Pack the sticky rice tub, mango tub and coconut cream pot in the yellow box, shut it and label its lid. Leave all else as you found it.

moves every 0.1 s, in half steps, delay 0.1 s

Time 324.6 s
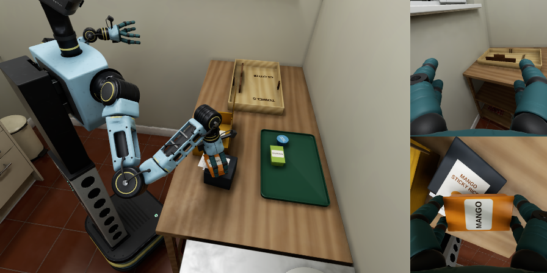C544 R509677400514599504538499407095t519444631i519556631m481556632r481444632e444655358 L407624576593507537535520409112t519566631i519434631m481434631r481566631e303658516

R451498599502452502500
R471498611502452502500
R490498622502454502500e607474518
R503498629502454502500
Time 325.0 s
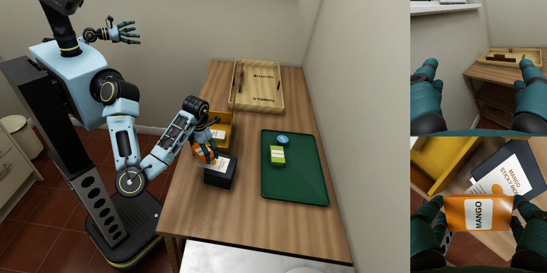C544 R499677417512599508562499422095t519444631i519556631m481556632r481444632e448654359 L406624576593507537535520409112t519566631i519434631m481434631r481566631e302658516

R512496630502456500500
R520496632502456500500
R523496630502456500500
R526496623502460500500e611440580
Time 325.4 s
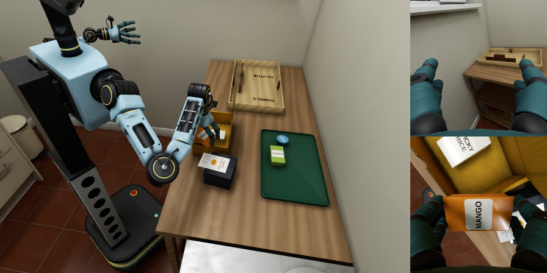C544 R500677439508599510581499441095t519444631i519556631m481556632r481444632e472646365 L407624576593507537535520409112t519566631i519434631m481434631r481566631e302658516

R529496619504462501500e579492600
R530494624504462501500
R527494627504460499500
R524494620502462498500
